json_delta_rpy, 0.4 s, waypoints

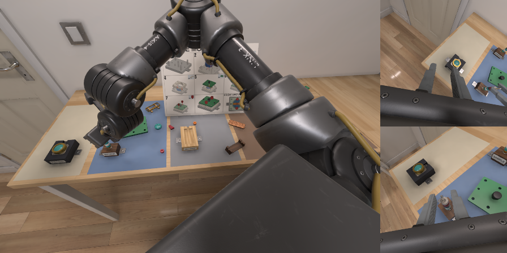R 534 23 115, 66 37 -66, 50 -87 0, 29. L 522 260 257, 69 0 -73, 0 -100 1, 30. Base. Head -35 48. Camera 114 -45 489, 54 -39 -75, -58 -82 0

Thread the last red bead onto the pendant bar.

{"right": {"position": {"x": -18.5, "y": -44.5, "z": 24.5}, "rotation": {"roll": -0.7, "pitch": 1.9, "yaw": -4.5}}, "left": {"position": {"x": 2.4, "y": -73.6, "z": -27.0}, "rotation": {"roll": -0.6, "pitch": -0.4, "yaw": -8.9}}}
